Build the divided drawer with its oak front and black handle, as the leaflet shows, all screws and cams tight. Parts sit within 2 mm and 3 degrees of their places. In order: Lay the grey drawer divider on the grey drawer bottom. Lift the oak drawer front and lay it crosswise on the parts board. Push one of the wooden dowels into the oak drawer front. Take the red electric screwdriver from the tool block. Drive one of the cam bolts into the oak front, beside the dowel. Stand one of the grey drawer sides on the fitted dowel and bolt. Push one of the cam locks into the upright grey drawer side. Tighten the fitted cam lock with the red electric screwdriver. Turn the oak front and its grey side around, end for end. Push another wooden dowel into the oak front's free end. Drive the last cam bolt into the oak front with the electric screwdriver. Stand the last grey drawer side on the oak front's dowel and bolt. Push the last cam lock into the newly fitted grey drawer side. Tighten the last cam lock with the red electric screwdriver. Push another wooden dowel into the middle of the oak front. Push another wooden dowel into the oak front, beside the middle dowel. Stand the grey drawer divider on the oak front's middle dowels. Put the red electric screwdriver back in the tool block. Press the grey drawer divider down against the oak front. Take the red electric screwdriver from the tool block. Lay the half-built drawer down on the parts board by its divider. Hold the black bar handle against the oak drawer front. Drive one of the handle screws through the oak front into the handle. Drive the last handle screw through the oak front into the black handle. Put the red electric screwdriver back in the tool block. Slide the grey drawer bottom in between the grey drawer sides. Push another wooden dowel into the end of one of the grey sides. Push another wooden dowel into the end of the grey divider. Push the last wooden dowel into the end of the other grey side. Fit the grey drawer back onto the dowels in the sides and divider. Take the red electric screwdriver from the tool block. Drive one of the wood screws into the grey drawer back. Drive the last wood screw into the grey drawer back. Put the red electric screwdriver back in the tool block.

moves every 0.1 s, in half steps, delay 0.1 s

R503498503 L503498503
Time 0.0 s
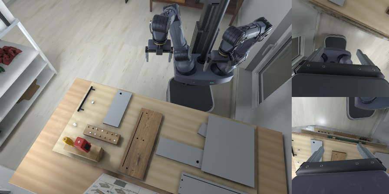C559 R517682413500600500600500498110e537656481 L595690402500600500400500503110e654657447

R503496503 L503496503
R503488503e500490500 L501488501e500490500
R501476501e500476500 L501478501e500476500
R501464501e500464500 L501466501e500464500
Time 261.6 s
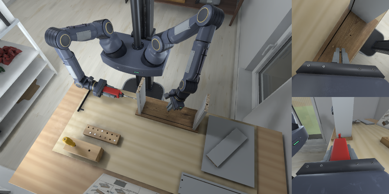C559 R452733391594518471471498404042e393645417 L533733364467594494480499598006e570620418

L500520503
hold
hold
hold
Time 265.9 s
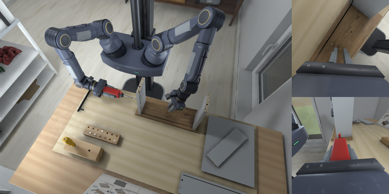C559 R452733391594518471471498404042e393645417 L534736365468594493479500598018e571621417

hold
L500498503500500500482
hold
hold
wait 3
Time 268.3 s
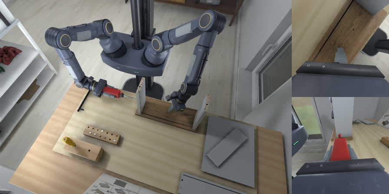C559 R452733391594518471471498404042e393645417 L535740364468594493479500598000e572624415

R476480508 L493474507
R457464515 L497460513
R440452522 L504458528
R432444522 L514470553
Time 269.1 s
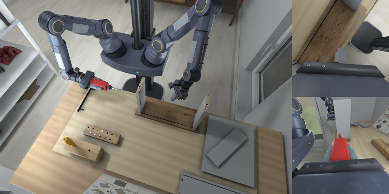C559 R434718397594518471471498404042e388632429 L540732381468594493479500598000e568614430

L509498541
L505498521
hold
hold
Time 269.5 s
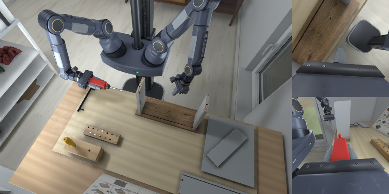C559 R433718397594517471471498404042e388632430 L542732388468594493479500598000e565611435

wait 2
B500501500
B501510500
R500496503 B502525500
B502539500
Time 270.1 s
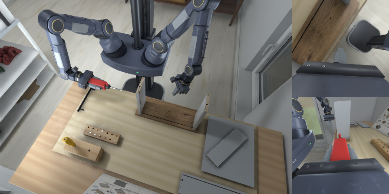C559 R433718397594517471471498404042e389632429 L542731388468595493479500598000e566611435

B502545500
B502539500
B502525500
hold
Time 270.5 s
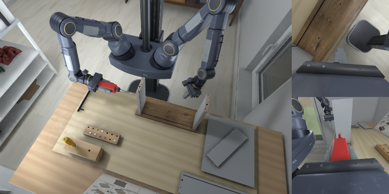C559 R450717390594518471471498404042e404631424 L559732382467594494479499598000e582611429

L490496505
hold
hold
hold
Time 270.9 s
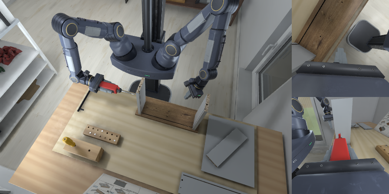C559 R451718390594517471471498404042e406631423 L560732381468595493479500598000e584611428

R501498501
hold
hold
L534502504501494501540
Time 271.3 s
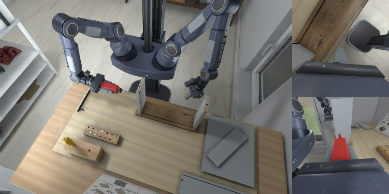C559 R451717390594517471471498404042e406631423 L560732381468594494479500598000e584611428

L568504502503488503540
L593504489503484505540
L598504472503484505540
L594502452502484507540
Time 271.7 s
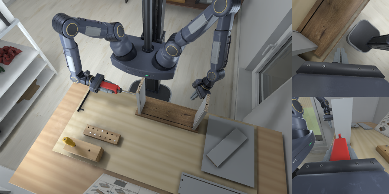C559 R451717390594517471471498404042e406631423 L572732380466594493473498596009e587613428

L587500438499486507540
L581496427498486509540
L573494421495486509540
L570492415495486509529
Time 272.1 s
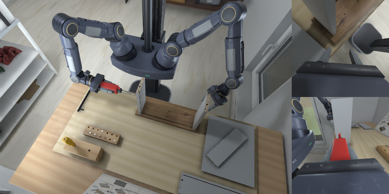C559 R451717390594517471471498404042e406631423 L590733367462592490463495593067e596621424

L570492415494484510500
L570492415491484510500
L569490417488486511500
L567488415488486511500
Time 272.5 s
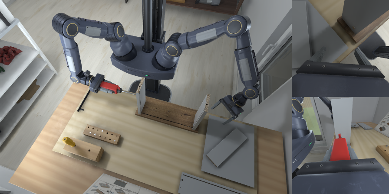C559 R451717390594517471471498404042e406631423 L605731349456588482453495588096e605632417

L571488414487484512500
L570488415485484514500
L569490419482482514500
L549504442486486509500
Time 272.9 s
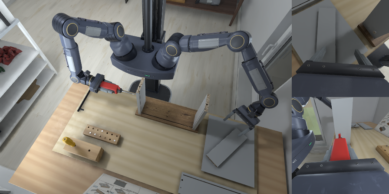C559 R451717390594518471471498404042e406631423 L619729330451582470445498583096e611648409

L528518469492492506500
L511516488
L501504499497498500500
hold
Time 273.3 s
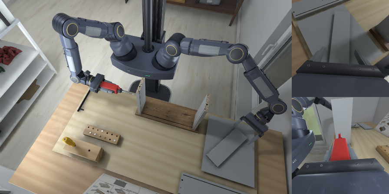C559 R452717390594518471471498404042e406631423 L626732322448577462440499580096e613660404

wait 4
L499498501
hold
hold
hold
L497510503
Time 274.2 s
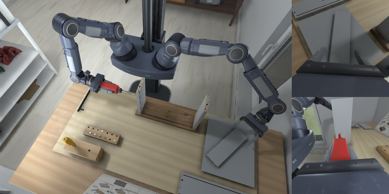C559 R452717390594517471471498404042e406631423 L626732321449577461439500579096e613659404

L496524502
L496530502
L497526500
L499524501
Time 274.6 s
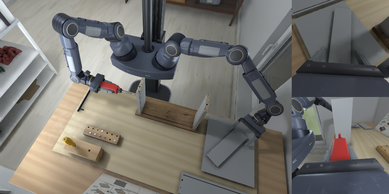C559 R452717390594518471471498404042e406631423 L625737321449576461439500579096e614661404

L499522501
L497514503
hold
hold
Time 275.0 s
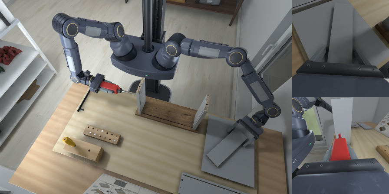C559 R452717390594517471471498404042e406631423 L625741321449576461439500579096e614664403

hold
L499498501500500500460
L499498501500500500460
L499498501500500500460
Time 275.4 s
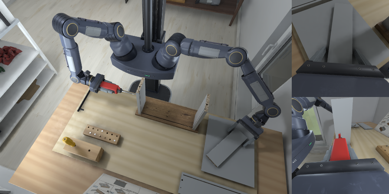C559 R452717390594517471471498404042e406631423 L625741321449576461439500579096e614664403

hold
L497498503500500500460
L500498503500500500460
L500498503500500500490
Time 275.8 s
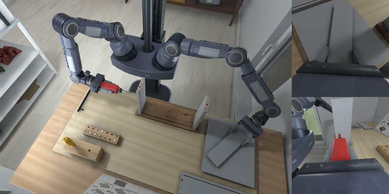C559 R452718390594517471471498404042e406631423 L625741321449576461439500579076e614664403

L497498503500500500490
L497498503500500500490
hold
hold
hold
